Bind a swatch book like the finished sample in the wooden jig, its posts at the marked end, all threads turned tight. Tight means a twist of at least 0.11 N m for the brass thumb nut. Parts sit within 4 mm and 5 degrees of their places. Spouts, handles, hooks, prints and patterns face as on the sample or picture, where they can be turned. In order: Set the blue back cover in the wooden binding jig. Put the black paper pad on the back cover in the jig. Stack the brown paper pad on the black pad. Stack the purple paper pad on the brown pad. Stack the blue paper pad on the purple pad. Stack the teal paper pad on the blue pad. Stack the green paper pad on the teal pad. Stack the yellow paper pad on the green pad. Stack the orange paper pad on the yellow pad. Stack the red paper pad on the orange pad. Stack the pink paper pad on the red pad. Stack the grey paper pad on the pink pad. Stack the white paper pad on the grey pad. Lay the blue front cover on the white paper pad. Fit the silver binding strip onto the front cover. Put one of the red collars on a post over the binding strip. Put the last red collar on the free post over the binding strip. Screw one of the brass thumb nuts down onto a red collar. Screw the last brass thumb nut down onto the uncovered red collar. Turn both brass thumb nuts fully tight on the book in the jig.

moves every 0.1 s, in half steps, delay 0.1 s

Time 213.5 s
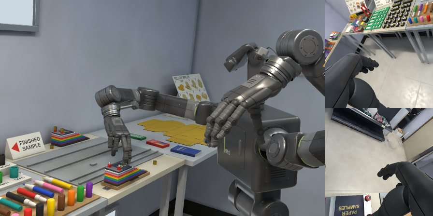C511 R477609585501600492550493414084t515496625i523594625m506596625r490541566l478539560e493573677 L544549447500600500595500531096t515512623i521394624m504394625r487393622l472396602e629545467

R542518595t500511500i500488500m500488500
R549524608503500501500t500511500i500488500m500488500e558508594
R550524609504498500500t500513500i500488500m500488500
R549522608t500512500i500488500m500488500
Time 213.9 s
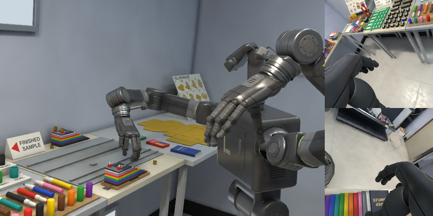C511 R486613605500600494550495414056t515509625i523579625m506582625r490541566l479539560e504575695 L544549448500600500595500531096t515512623i521394624m504394625r487393622l472396602e629545467

R549524608504500498500t500511500i500488500m500488500
R547524608504500500500t500510500i500495500m500489500
R546524607504500500500t500510500i500495500m500495500
R546524607504500500500t500499500i500498500m500499500
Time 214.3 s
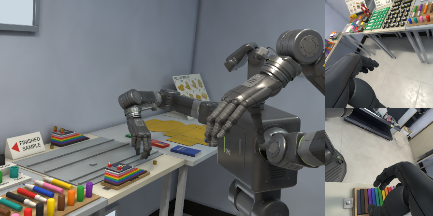C511 R495619627500600497550497414032t515522625i523570625m506569625r490541566l479539560e522577712 L544549448500600500595500531096t515512623i521394624m504394625r487393622l472396602e629545467

R547524604504500500500t500503499i500495499m500497499r500500499l500501499
R546524607504498500500t500501500i500499500m500498500r500500501l500501500
R543524601t500504500i500499500m500499500r500499500
R533528575t500507499i500498500m500498500r500500498l501500498
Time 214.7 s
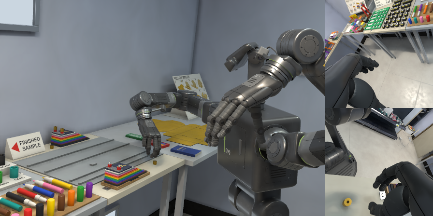C511 R505624648500600499551499414028t515525624i523567625m506568625r490540566l478539559e543578722 L544549448500600500595500531096t515512623i521394624m504394625r487393622l472396602e629545467

R520530546504500498500t500502500i500501500m500499500r499500500l501500500e543504515
R507522519r500500501
Rm500501500
R497500499500500500500
